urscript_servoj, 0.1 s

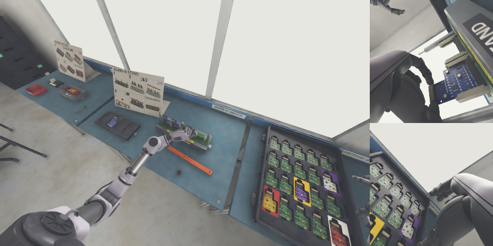R joints 24 34 110 24 -77 0, 593 -448 250, 30 -21 -93, 95 12 28, 96, tips 15 -12 123, 26 105 124, 5 106 125, -16 106 122, -40 102 103. L joints 2 19 103 97 -28 -153, 605 246 131, 100 7 -1, -7 98 -19, 19, tips 15 -23 109, 23 -68 110, 5 -45 63, -12 -43 56, -28 -40 51. Torso joints 489. Base. Camera 222 39 744, 51 32 -80, 53 -85 0
servoj([0.4122, 0.5963, 1.9137, 0.4235, -1.3362, -0.0013]) # right
rq_move(0) # right
set_thumb([0.015, -0.012, 0.123]) # right
set_index([0.026, 0.105, 0.124]) # right
set_middle([0.005, 0.106, 0.125]) # right
set_ring([-0.016, 0.106, 0.122]) # right
set_little([-0.040, 0.102, 0.103]) # right
servoj([0.0312, 0.3383, 1.8003, 1.6909, -0.4947, -2.6667]) # left
rq_move(205) # left
set_thumb([0.015, -0.023, 0.109]) # left
set_index([0.023, -0.068, 0.110]) # left
set_middle([0.005, -0.045, 0.063]) # left
set_ring([-0.012, -0.043, 0.056]) # left
set_little([-0.028, -0.040, 0.051]) # left
set_torso([0.489])
set_base([0.000, 0.000, 0.0000])

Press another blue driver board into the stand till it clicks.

servoj([0.0336, 0.3403, 1.7964, 1.6969, -0.4980, -2.6710]) # left
rq_move(201) # left
set_thumb([0.015, -0.022, 0.109]) # left
set_index([0.023, -0.069, 0.110]) # left
set_middle([0.005, -0.044, 0.063]) # left
set_ring([-0.012, -0.042, 0.056]) # left
set_little([-0.027, -0.040, 0.051]) # left
